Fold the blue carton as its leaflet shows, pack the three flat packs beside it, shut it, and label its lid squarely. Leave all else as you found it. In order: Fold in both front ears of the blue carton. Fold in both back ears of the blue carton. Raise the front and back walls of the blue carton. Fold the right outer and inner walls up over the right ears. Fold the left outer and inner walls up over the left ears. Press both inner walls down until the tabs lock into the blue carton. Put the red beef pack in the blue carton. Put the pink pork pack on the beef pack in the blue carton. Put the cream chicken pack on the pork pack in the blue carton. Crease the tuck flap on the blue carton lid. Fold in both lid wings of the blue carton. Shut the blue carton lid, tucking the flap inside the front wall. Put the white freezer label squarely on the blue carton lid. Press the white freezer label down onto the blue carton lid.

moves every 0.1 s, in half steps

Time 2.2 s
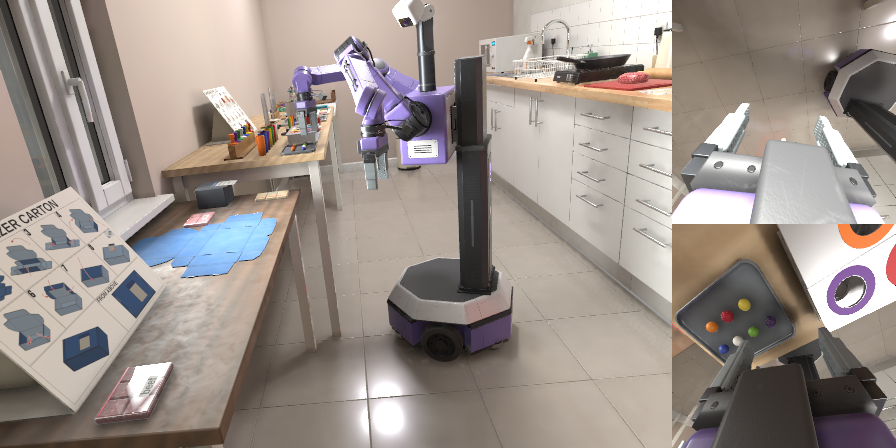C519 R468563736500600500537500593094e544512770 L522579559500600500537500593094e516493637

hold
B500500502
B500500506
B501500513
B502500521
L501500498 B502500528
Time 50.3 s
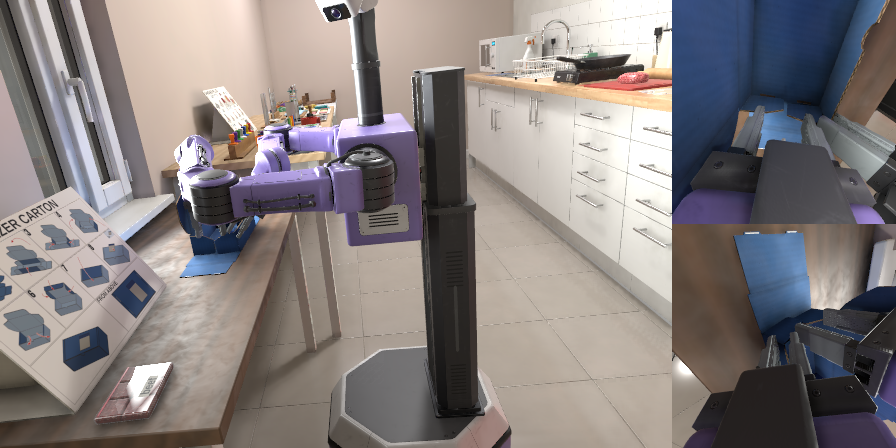C519 R422596538439579503421439504018e450549619 L407595537499600500600501495054e438550459

R517476527494508489500e515486528
R534450555489518474500e531466556
R545436590483528458500e554456583
R547438612480538449500e573458606
R535454631476550449500e587478609 L498510499
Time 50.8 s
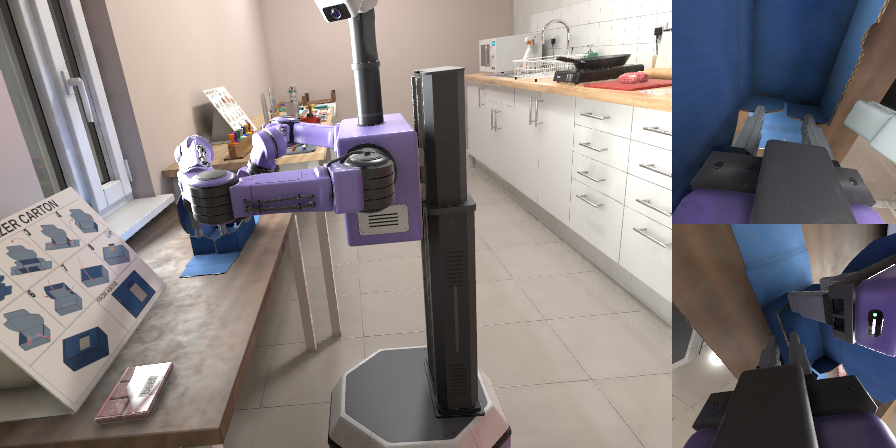C519 R427588549453588504413453518018e457544630 L407595537499600501600501495054e438550459

R518470639478560454500e594490608 L498512499
R498486646478570463500e597500596 L498514499
R484498649482576471500e594506582 L498516499
R477506651485578474500e590508570
R472510651486580477500e586510559 L498516499
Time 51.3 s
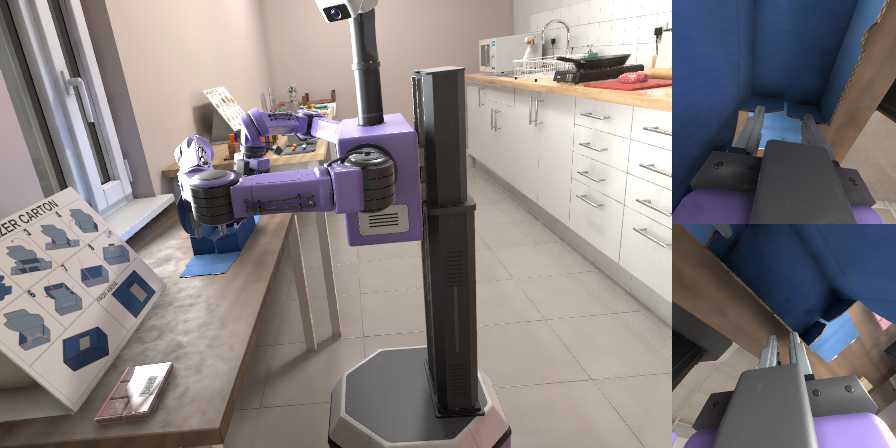C519 R428584576478598504423480561018e475544649 L407595537499600501600501495054e438550459

R472512651488580478500e578510547
R471512650488580478500e570516540
R470514648488580478500
R467520642489578480500
R459542630491572485500
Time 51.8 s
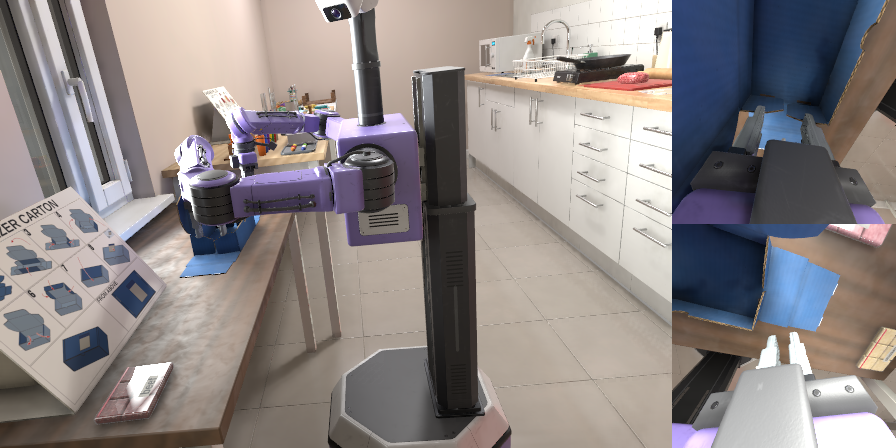C519 R423587605495600502464496593018e488546657 L407595537499600501600501495054e438550459

R452566616495564491500
R446584599498556495500
R448588585501546498500
R458572560500534500500
R471548538502520501500
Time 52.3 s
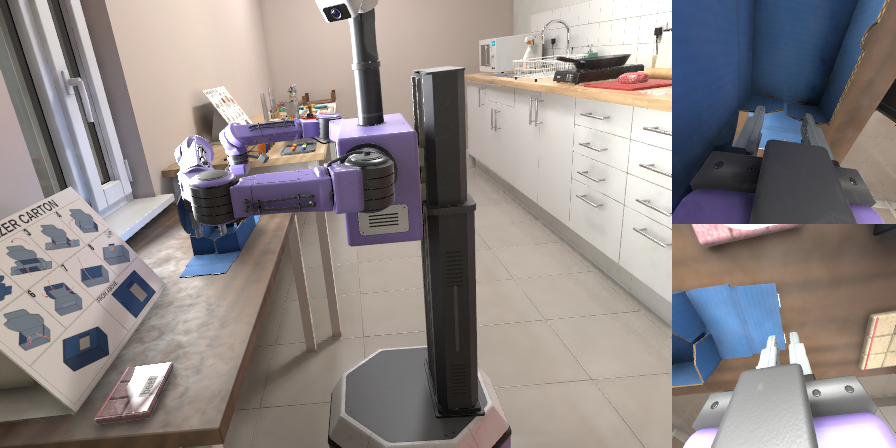C519 R414600625501600500500500600018e490550658 L407595537499600501600501495054e438550459

R484526517
R491512507
hold
hold
R498502499500500500500
hold
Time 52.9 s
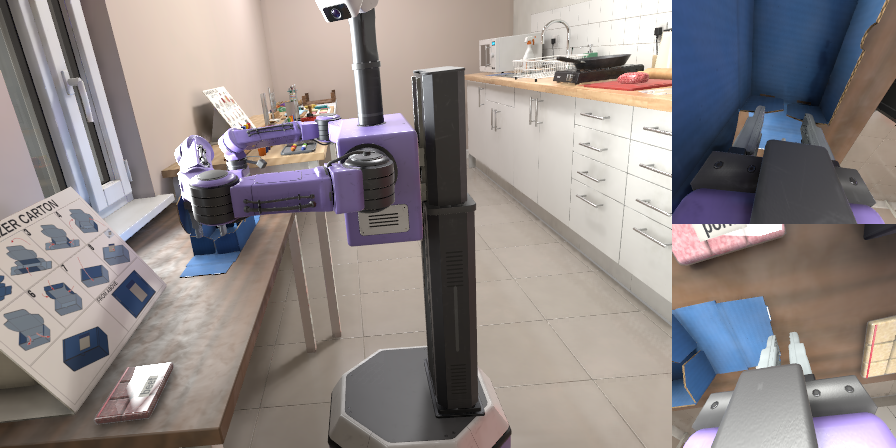C519 R412603627500600500505500600018e490550657 L407595537499600501600501495054e438550459

hold
hold
hold
hold
R496502500
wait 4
R494530500500500500482
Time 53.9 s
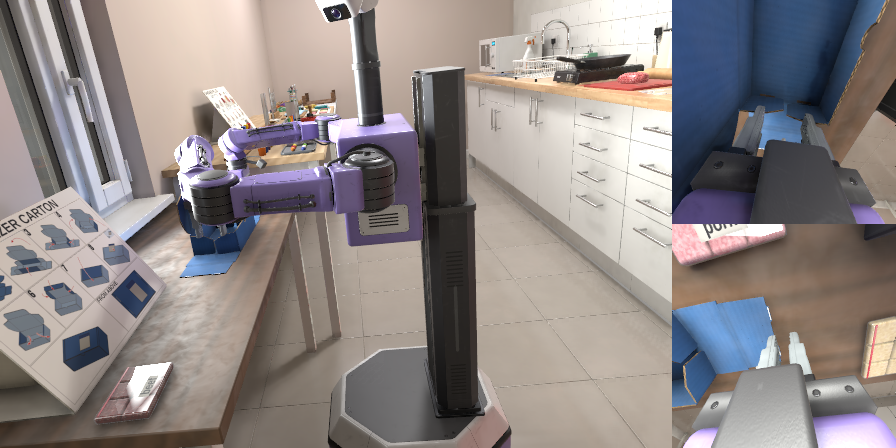C519 R412603627500600500505500600018e490550657 L407595537499600501600501495054e438550459

R491552501e494518500
R491554501
hold
R494512498
R495506496
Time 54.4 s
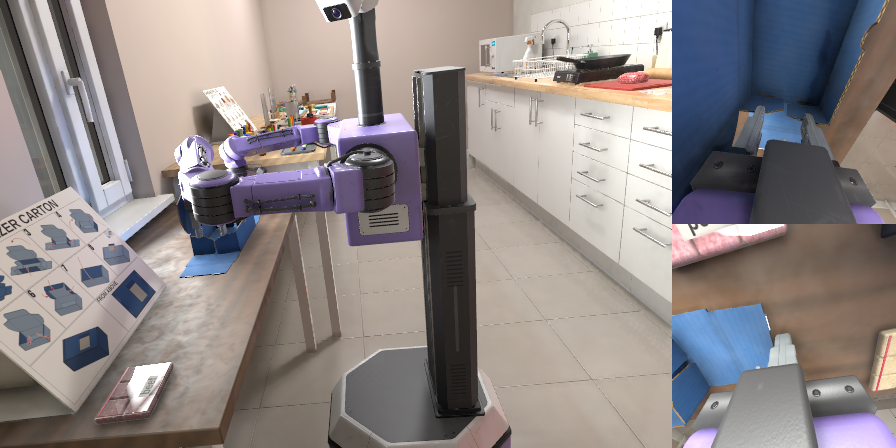C519 R411610627500600500505500600000e489552657 L407595537499600501600501495054e438550459

R496506490
R496506483
R497506481
R496504483498500499500
R496496490
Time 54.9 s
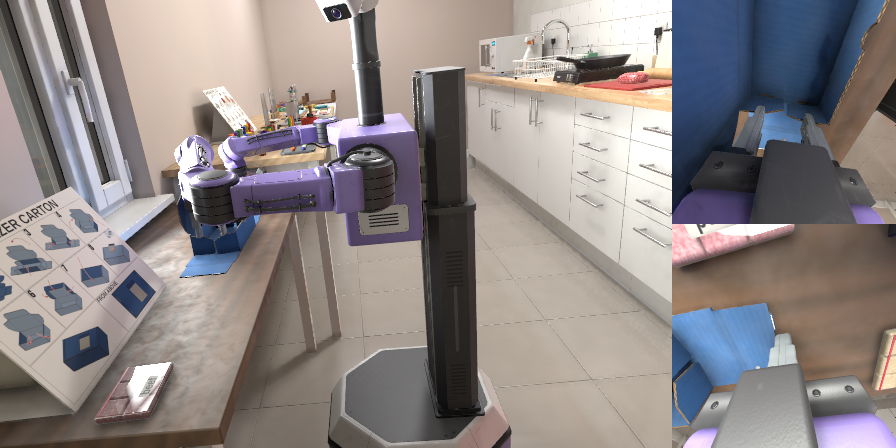C519 R411610625500600501505499600000e488552657 L407595537499600500600501495054e438550459

R497486492
R498470490
R496458488497500501500
R496452479487500501500
R496454472473500502500
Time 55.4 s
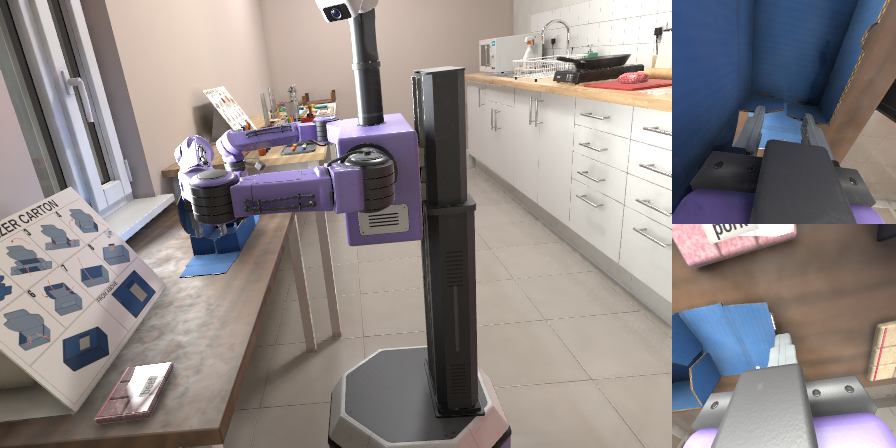C519 R411603624500600498505502600000e488551657 L407595537499600500600501496053e438550459

R496464462456500501500
R496480453443500502500
R494498452440500503500
R495514455445500503500
R494518467461500501500
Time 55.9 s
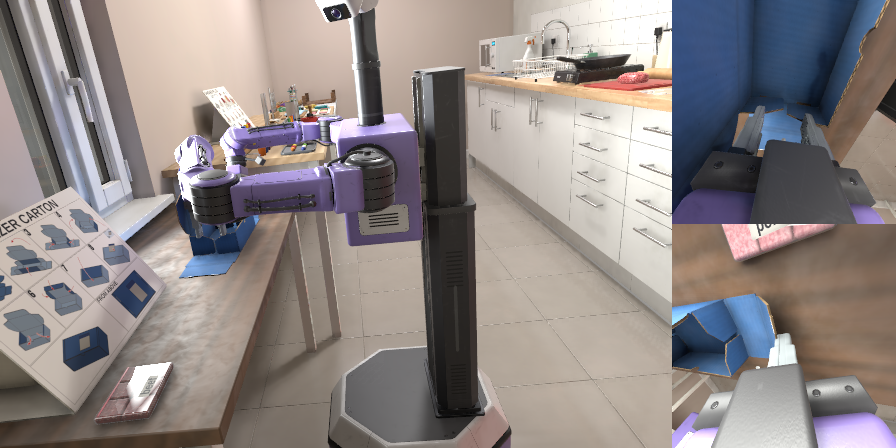C519 R410601616498594465504535594000e491551658 L407595537499600500600501495053e438550459

R497512481476500501500
R498508490
R498504495494500500500
hold
hold
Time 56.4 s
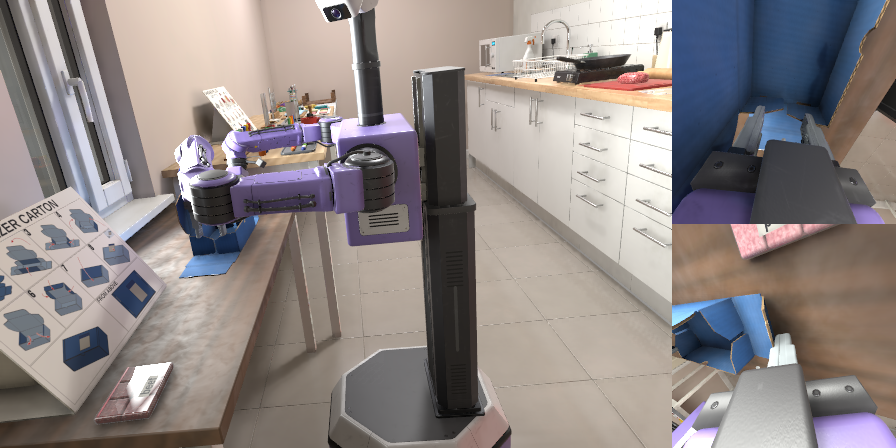C519 R410602615498591458504542590000e492552658 L407595537499600501600501495053e438550459

hold
R497496486478500500540
R497486475458500502540e511516505 Le498508499
R496478464445500503540
R497474455445500503515
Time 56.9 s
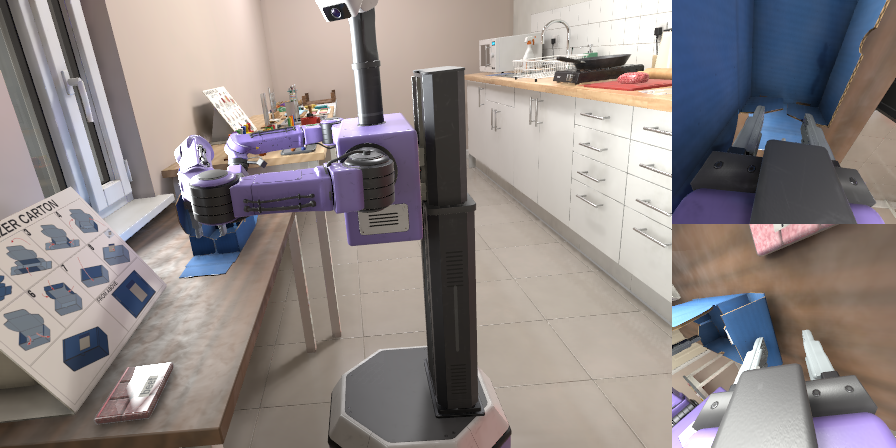C519 R410600611498580440503560580054e493554659 L407595537499600500600501495054e438550459

R494474446456500501500
R494478437467500502500
R494482430478500500500
R494486430
R494490435498500499500
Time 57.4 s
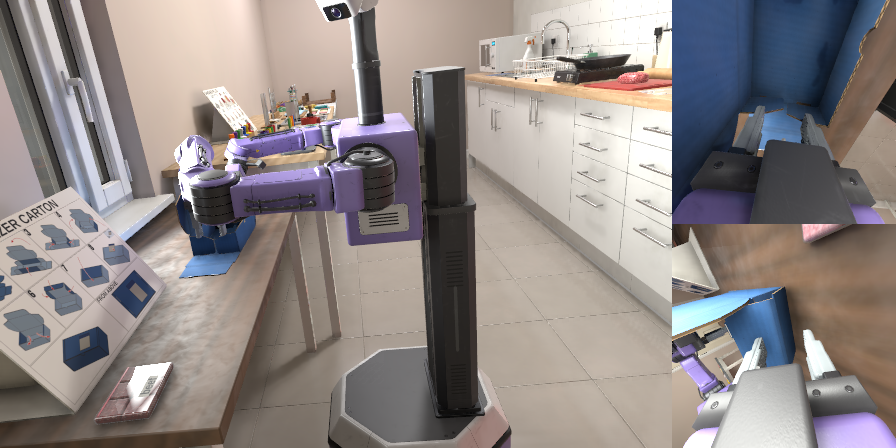C519 R410595599497567426503574567054e493555659 L407595537499600500600501495053e438550459

R495492438506500500500
R496500442520500499500
R495506444533500498500
R496512451551500497500
R495514459566500497500e437476470
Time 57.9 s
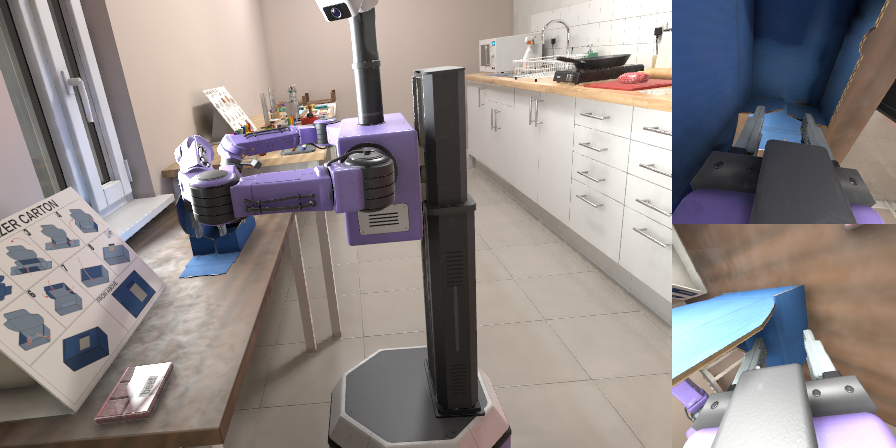C519 R409595588498580440503560580054e487553657 L407595537499600501600501495053e438550459

R496518468575500496500
R494522478580500500500
R487526488577504517500
R479530498573508539500
R468532504559512567500e498500499
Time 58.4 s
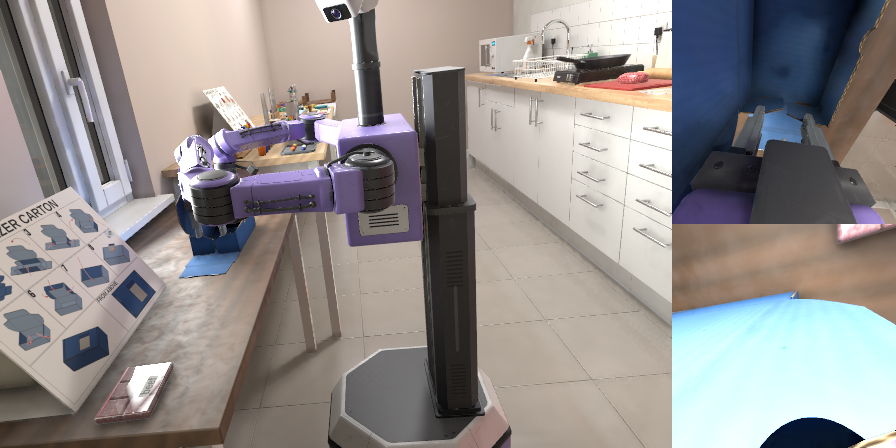C519 R408599585488598486503514599055e476547650 L407595537499600501600501495054e438550459

R461530510543512589500
R456522517528508600500
R459514522516504597500
R471508527516498576500
R483506530519496549500
